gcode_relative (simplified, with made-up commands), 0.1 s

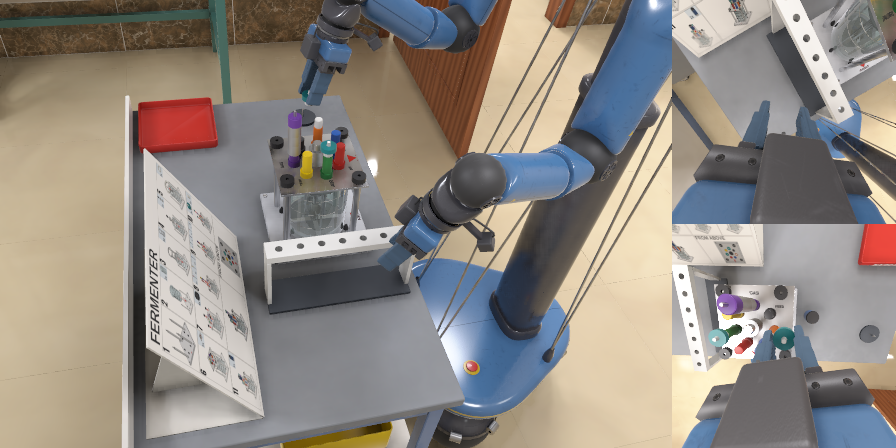R 543 -75 295, 30 6 -95, 19 -98 0, 29. L 480 298 229, 33 -28 -90, -65 -76 0, 40. Base. Camera 778 896 959, -21 -66 -72, -97 24 7

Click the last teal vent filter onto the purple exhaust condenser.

T1 G91 G1 X9.2 Y15.2 Z12.3 A0.0 B0.0 C0.0 S0.0
